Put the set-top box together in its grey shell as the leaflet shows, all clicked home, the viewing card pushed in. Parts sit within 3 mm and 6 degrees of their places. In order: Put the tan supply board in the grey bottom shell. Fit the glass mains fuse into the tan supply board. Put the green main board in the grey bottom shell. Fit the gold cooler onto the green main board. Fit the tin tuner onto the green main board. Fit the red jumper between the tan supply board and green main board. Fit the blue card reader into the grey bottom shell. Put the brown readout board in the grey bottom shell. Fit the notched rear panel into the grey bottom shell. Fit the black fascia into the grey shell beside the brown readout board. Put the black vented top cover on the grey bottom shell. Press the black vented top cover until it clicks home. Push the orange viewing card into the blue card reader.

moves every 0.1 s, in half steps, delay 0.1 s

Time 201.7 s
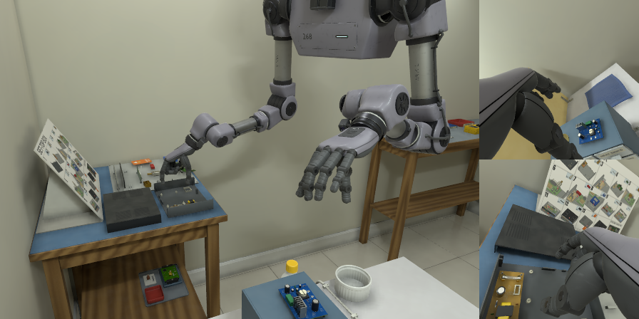C520 R445617529495599487400495501043t515509624i524590626m505543574r489540566l473538559e542559576 L542565394482593467579534551096t515512623i526395624m505394625r484394622l460398603e625558471

R495494594504526531500t500499500i500501500
R494496605505528526500t500508500i500496500m500500499r500500499l500500499
R493498610504528518500t500499500i500500499m500501500r500501500l500500501
R491500618503530510500t500502500m500500501
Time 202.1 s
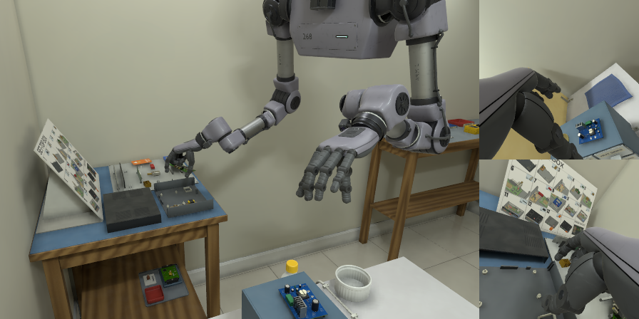C520 R444616547472596492405474517038t515512625i524586626m505543574r489540566l473538559e546555590 L542565394482593467579534551096t515512623i526395624m505394625r484394622l460398603e625558471

R490502617500530503500i500497500m500500501r500500501l500500501
R488506616498530496500t500504500i499494500m500499500
R486510615494528491500t501514498i499484498m500500497r500500498l500500497
R487510618490528487500t500499500i500499500m500500499r500500499l500500499
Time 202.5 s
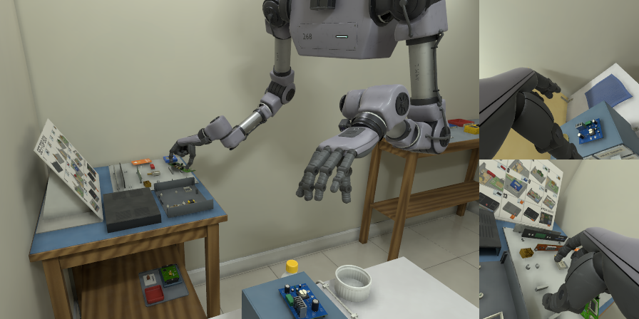C520 R442616572469595499411471536033t515514625i524581626m505543575r489540566l473538560e542548605 L542565394482593467579534551096t515512623i526395624m505394625r484394622l460398603e625558471

R489512612484526488500t500496500i500503500r500500501
R491514606483524490500m500500502r500500501l500500501
R491514596482522491500m500500501r500500501l500500501
R493510582482518494500
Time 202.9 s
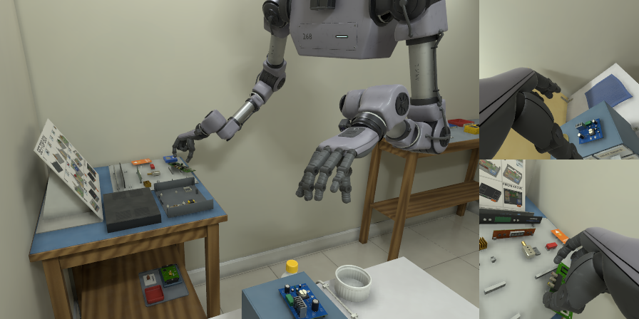C520 R440619595476597494418483555032t515514624i523579625m505543574r489540566l473538559e534537620 L542565394482593467579534551096t515512623i526395624m505394625r484394622l460398603e625558471

R495506554487512498500
R498502519496504499500
hold
hold
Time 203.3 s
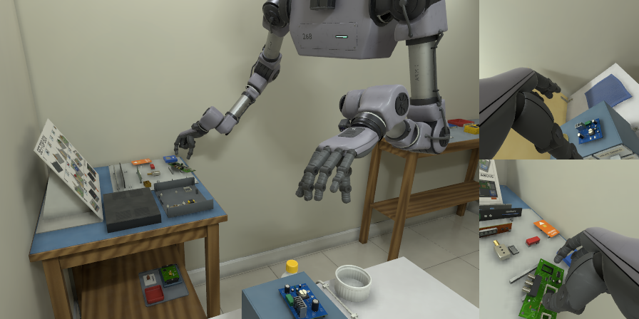C520 R439620606477596487423491563033t515514624i523579625m505543574r489540566l473538559e529530626 L542565394482593467579534551096t515512623i526395624m505394625r484394622l460398603e625558471

R492516487502500501500
R484534475503500502500
R485546474
R492546484t500503500i500498500
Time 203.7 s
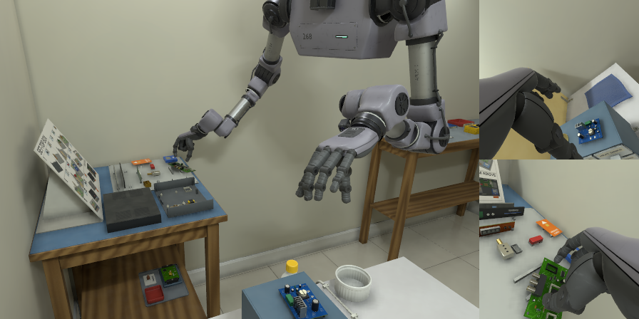C520 R437623604477597488423489563033t515514624i523579625m505543574r489540566l473538559e530535622 L542565394482593467579534551096t515512623i526395624m505394625r484394622l460398603e625558471

R496536495t500506500i500495500
R498524499
R500512500t500504500i500496500
Rt500504500i500496500
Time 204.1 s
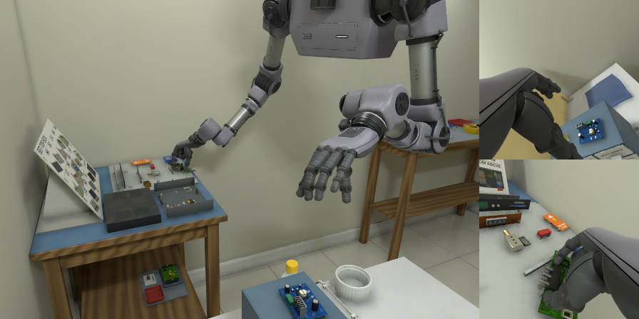C520 R436631602477597488423489563027t515518624i523576625m505543574r489540566l473538559e530542614 L542565394482593467579534551096t515512623i526395624m505394625r484394622l460398603e625558471

Ri500496500
Rt500504500i500496500
Rt500504500i500496500
Rt500504500i500496500
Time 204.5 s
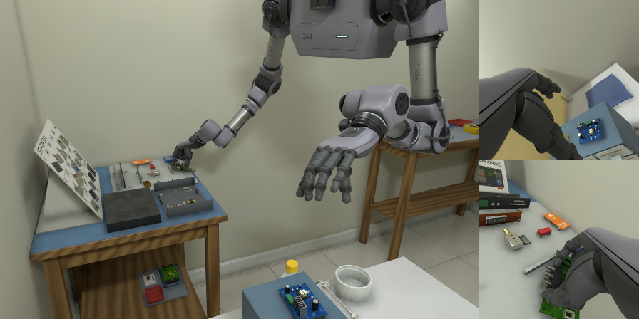C520 R436631602477597488423489563021t515522624i523571625m505543574r489540566l473538559e530542614 L542565394482593467579534551096t515512623i526395624m505394625r484394622l460398603e625558471

Rt500503499
Rt501511497i499489497m500500497r500500498l500500498
Rt502519495i499482495r500500497
Rt502521494i498480493m500500497l500500497
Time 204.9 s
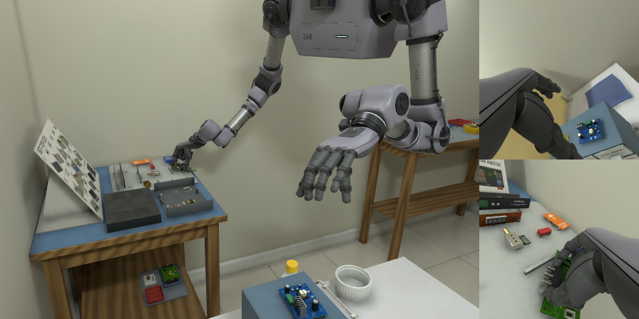C520 R436631602477597488423489563019t515523624i523570626m505543574r489540566l473538559e530542614 L542565394482593467579534551096t515512623i526395624m505394625r484394622l460398603e625558471

Rt503521494m500500497r500500497
Ri498480493m500500497r500500497l500500498
Rm500500497l500500498
Rm500500497r500500497l500500498
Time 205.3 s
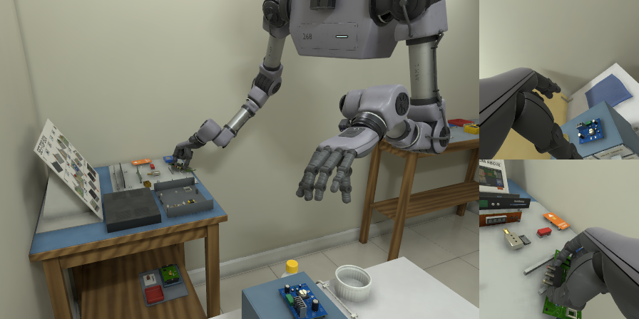C520 R436631602477597488423489563017t513524624i522569625m505544569r489540562l473538556e530542614 L542565394482593467579534551096t515512623i526395624m505394625r484394622l460398603e625558471

hold
R499500502m500500497r500501497l500501498
hold
Rt505521495m500500497r500501498l500501498
hold
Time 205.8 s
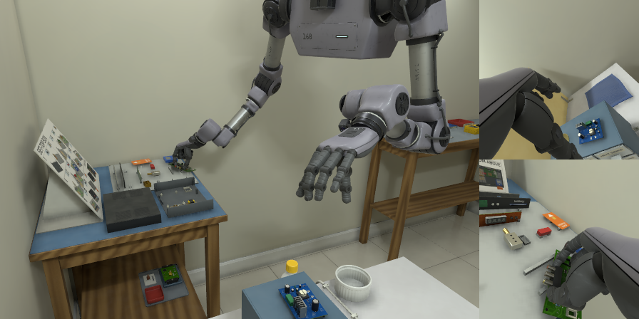C520 R436631602477597488423489563017t513524624i522569625m505544565r488541558l473538553e530542614 L542565394482593467579534551096t515512623i526395624m505394625r484394622l460398603e625558471

hold
R500492500t505521494m500501499r500501499l500501499
R500482500
R500464500
